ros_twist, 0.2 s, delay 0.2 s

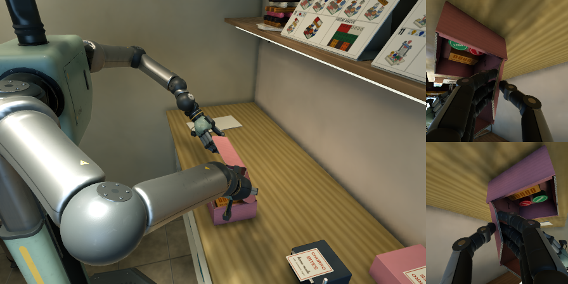R 587 -136 158, 45 58 -68, -83 54 -10, 0, tips 0 -10 145, 23 8 147, 0 7 147, -23 7 146. L 572 140 158, 53 -51 -67, 76 64 11, 0, tips 0 12 146, 23 -6 148, 0 -6 148, -23 -6 147. Base. Camera 362 -781 730, 16 85 -50, 98 -19 0

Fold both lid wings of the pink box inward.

right_twist: {linear: {x: -0.009, y: 0.043, z: 0.005}, angular: {x: 0.36, y: 0.24, z: -0.88}}
right_gripper: {position: 0.000}
right_thumb: {thumb_x: 0.000, thumb_y: 0.000, thumb_z: 0.000}
right_index: {index_x: 0.000, index_y: -0.005, index_z: -0.002}
right_middle: {middle_x: 0.000, middle_y: 0.000, middle_z: 0.000}
right_ring: {ring_x: 0.000, ring_y: -0.006, ring_z: -0.003}
left_twist: {linear: {x: -0.005, y: -0.043, z: 0.005}, angular: {x: -0.42, y: 0.18, z: 0.86}}
left_gripper: {position: 0.000}
left_thumb: {thumb_x: 0.000, thumb_y: -0.010, thumb_z: -0.005}
left_index: {index_x: 0.000, index_y: 0.005, index_z: -0.002}
left_middle: {middle_x: 0.000, middle_y: 0.007, middle_z: -0.002}
left_ring: {ring_x: 0.000, ring_y: 0.006, ring_z: -0.001}
cmd_vel: {linear: {x: 0.000, y: 0.000}, angular: {z: 0.00}}
